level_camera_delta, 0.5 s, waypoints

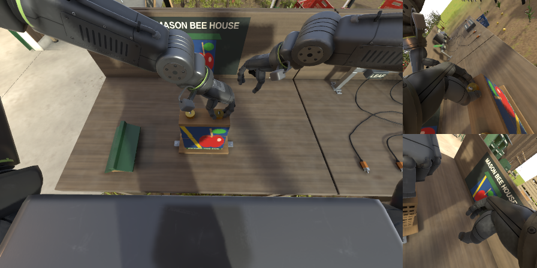R 150 342 362, 0 100 0, -63 0 77, 40, tips 12 13 104, 20 65 105, 5 65 105, -9 34 56, -18 33 50. L 51 350 256, 0 100 0, -99 0 -15, 17, tips 20 -25 104, 19 -56 105, 5 -54 104, -8 -36 47, -18 -35 43. Base. Camera 564, 0 88 47, 100 0 0

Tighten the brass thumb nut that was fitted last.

R500500500500500500501t499499500i500501500r500500500l500500499 L500500498500517500483t484474488i499513496m501511494r500501500l501501501 B500500500
